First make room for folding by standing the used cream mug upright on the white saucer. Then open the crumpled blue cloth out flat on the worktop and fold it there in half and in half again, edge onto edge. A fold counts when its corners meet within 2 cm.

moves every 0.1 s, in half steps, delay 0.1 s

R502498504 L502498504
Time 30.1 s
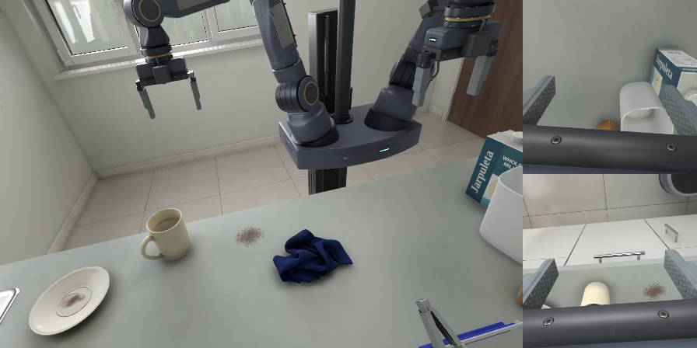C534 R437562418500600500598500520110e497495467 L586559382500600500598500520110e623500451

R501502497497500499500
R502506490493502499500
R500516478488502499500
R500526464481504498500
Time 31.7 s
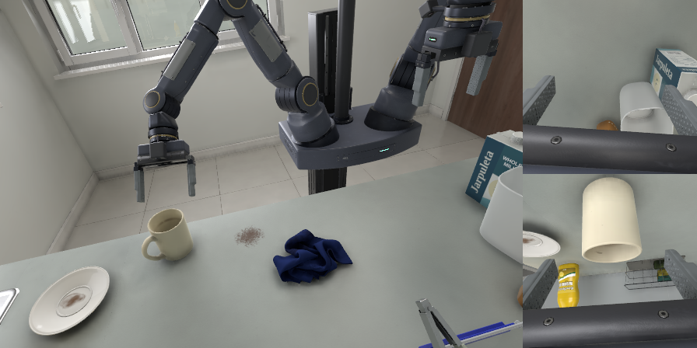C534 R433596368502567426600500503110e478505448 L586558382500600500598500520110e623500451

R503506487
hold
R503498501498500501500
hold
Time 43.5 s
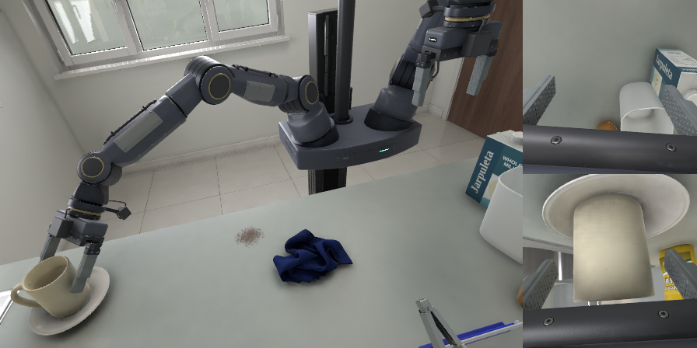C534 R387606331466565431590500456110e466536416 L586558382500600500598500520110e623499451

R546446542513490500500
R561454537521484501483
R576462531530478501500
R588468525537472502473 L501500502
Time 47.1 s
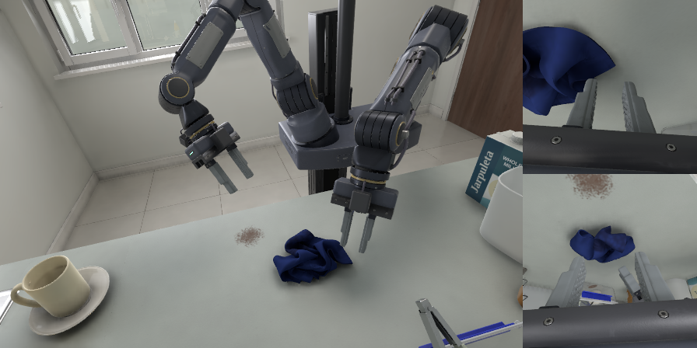C534 R479589369548582468555500583050e489501444 L532614340476590463586502449026e594534417

L496528496497500504500
L495532494496500504500
L496532497
L498528501
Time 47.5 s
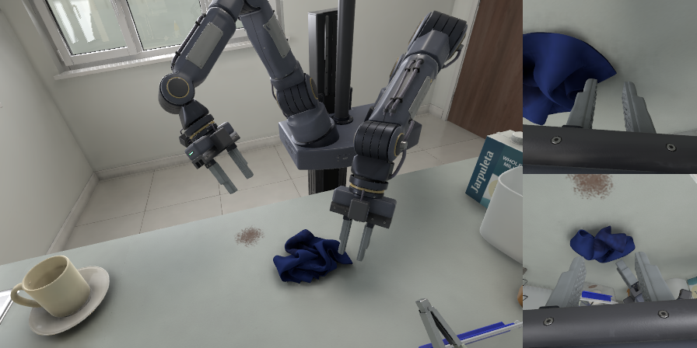C534 R479589369548582468555500583050e489501444 L531620338473588462585503448026e593538416

L501520502
L501512502
L501506502
hold
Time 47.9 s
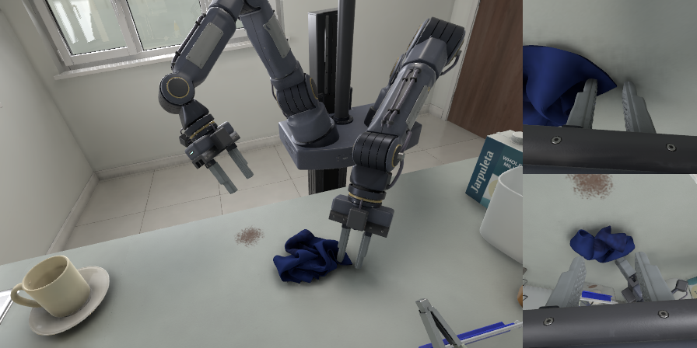C534 R479589369548582468555500583050e489501444 L531624338473588461585503448026e593539415

R501498502
hold
L502504504499500498489
hold
L498504505500500500481
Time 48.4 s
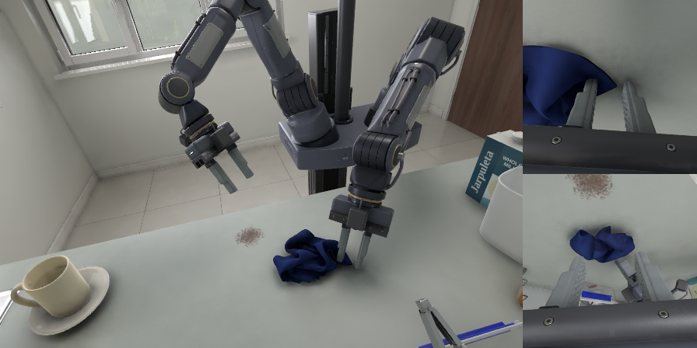C534 R479589369548582468555500583050e489501444 L531624338473588461585503448026e593539415

hold
L498504505
L500504504501500497500
L502504504501500497497
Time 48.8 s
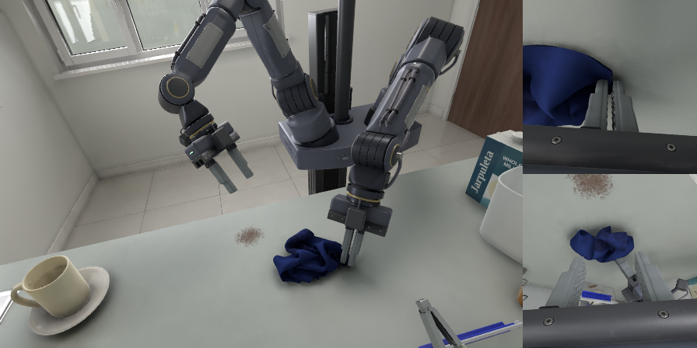C534 R479589369548582468555500583050e489501444 L530624338473588461585503448004e592539415

hold
L504504503500500500504
hold
hold
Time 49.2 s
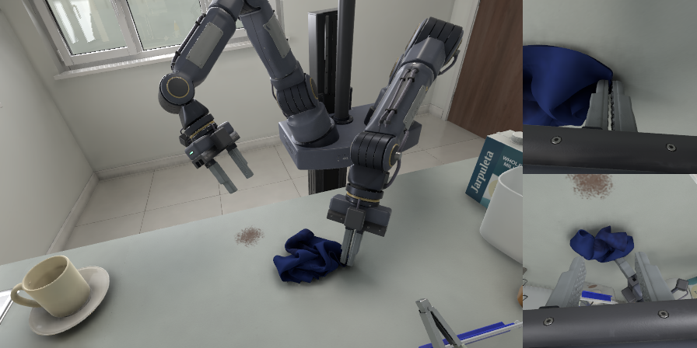C534 R479589369548582468555500583050e489501444 L530624338473588461585503448004e592539416

L502504504501500497497
L503502505
L503498505502500499500
L504488507502498499500
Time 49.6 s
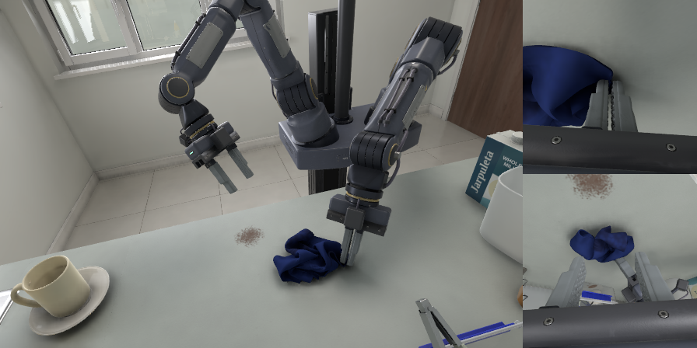C534 R479589369548582468555500583050e489501444 L530624339474588461585503448003e592539416

L507474510502496499500
L507460514504494500500
R504498503 L507450519506490499506
R505498502499498498500 L510438524509488500500
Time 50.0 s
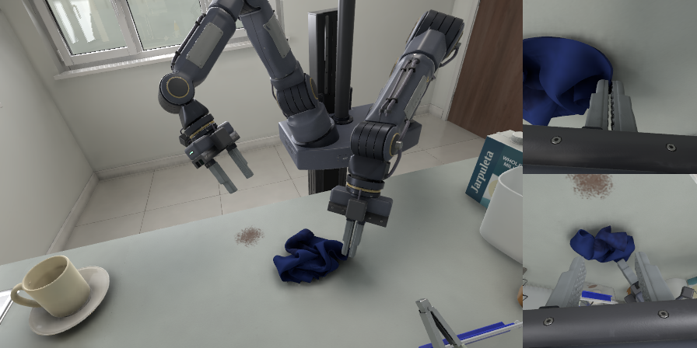C534 R479589369548582468555500583050e489501444 L531616341476590463588504452003e593534418

R508498503499494498500 L513428531509484500500
R511496504499492498500 L516420537510480502500
R515496504498490496500 L517418543513478503506
R517496503496486496500 L520416544513476503500
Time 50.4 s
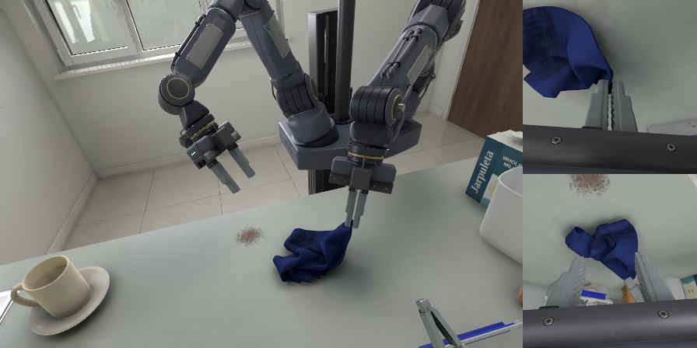C534 R481589369551581471550499586050e488501443 L534600348480592467593508465003e595523425

R519496502496484493500 L521418547513476503500
R524494504496482493500 L521414552513474505500
R526494503496482493500 L522412554514472506500
R529494504496482493500 L523414556513472505500
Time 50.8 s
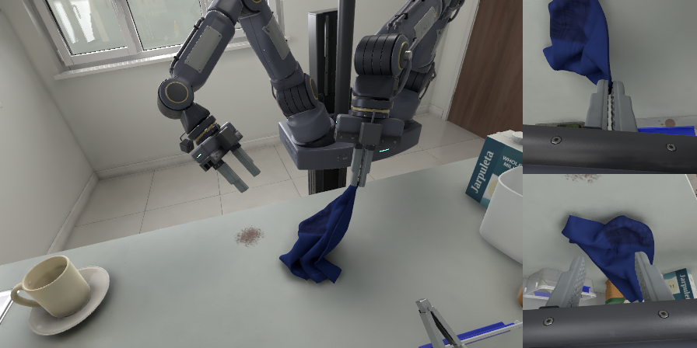C534 R486588369559577475539500592050e488502440 L538582359482594472598514485003e599513434

R533496504496480493500 L522418554512472505500
R540496505498478492497 L521418552510472506500
R547496504498476492500 L522420549508472507500
R553496503497474490500 L520422550506472508500
